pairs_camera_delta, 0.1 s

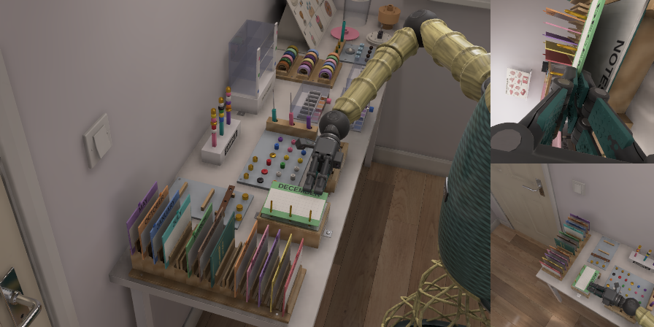R 176 66 1494, -32 74 -59, 7 64 77, 2. Base. Camera 1091, 1 -77 -64

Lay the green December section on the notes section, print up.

position x=+0 y=+7 z=+6 rotation rx=+0.1 ry=+0.0 rz=+0.1 grip=-2 | base forward=+0 left=+0 turn_left=+0.0
